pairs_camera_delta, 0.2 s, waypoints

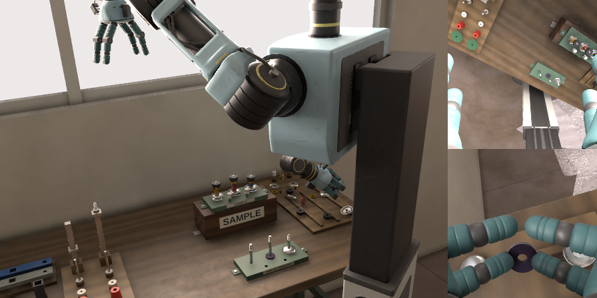R 403 130 1470, 82 38 44, 21 52 -83, 4, tips 19 -11 107, 19 10 106, -19 15 109, -19 -15 110. L -264 -246 1102, 5 93 37, 59 -33 73, 112, tips 19 66 131, 19 -66 131, -19 -66 131, -19 66 131. Base. Camera 777, -5 -93 -37

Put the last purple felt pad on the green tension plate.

R: position x=-49 y=-7 z=-55 grip=-1 thumb thumb_x=+0 thumb_y=+0 thumb_z=+0 index index_x=+0 index_y=+0 index_z=+0 middle middle_x=+0 middle_y=-7 middle_z=-5 ring ring_x=+0 ring_y=+7 ring_z=-5 | L: position x=+0 y=+0 z=+0 rotation rx=+0.1 ry=+0.0 rz=+0.0 | base forward=+0 left=+0 turn_left=+0.0
